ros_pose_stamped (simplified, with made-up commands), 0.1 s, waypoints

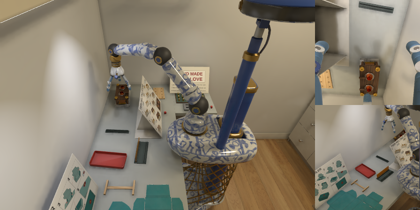R 551 -257 302, -1 0 -100, 92 -40 -1, 142, tips 0 -82 147, 71 41 147, -71 41 147. Base. Camera 308 827 993, -1 -78 -62, -100 1 1
pose: {position: {x: 0.5509, y: -0.2575, z: 0.3015}, orientation: {x: -0.837, y: -0.547, z: 0.001, w: 0.003}}
gripper: {position: 0.1421}
thumb: {thumb_x: 0.0000, thumb_y: -0.0818, thumb_z: 0.1467}
index: {index_x: 0.0707, index_y: 0.0408, index_z: 0.1467}
middle: {middle_x: -0.0707, middle_y: 0.0408, middle_z: 0.1467}
base: {forward: 0.0000, left: 0.0000, turn_left: 0.000}

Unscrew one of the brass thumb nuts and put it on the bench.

pose: {position: {x: 0.5482, y: -0.2902, z: 0.2675}, orientation: {x: -0.744, y: -0.668, z: 0.001, w: 0.000}}
gripper: {position: 0.1234}
thumb: {thumb_x: 0.0000, thumb_y: -0.0684, thumb_z: 0.1468}
index: {index_x: 0.0592, index_y: 0.0345, index_z: 0.1469}
middle: {middle_x: -0.0597, middle_y: 0.0345, middle_z: 0.1469}
base: {forward: -0.0004, left: -0.0001, turn_left: 0.000}
